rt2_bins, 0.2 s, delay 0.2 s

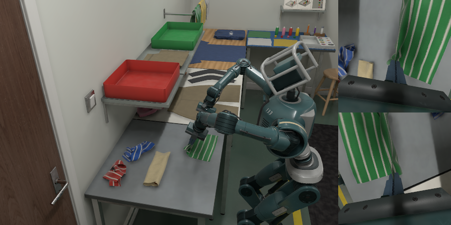R 484 -145 78, 31 21 -93, 95 -6 31, 2. L 503 51 76, 33 -21 -92, -93 9 -35, 2. Base. Camera 267 1436 1095, 22 -83 -51, -97 -24 -3

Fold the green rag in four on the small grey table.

0 115 130 124 129 118 127 254 118 130 123 128 126 128 255 128 128 128
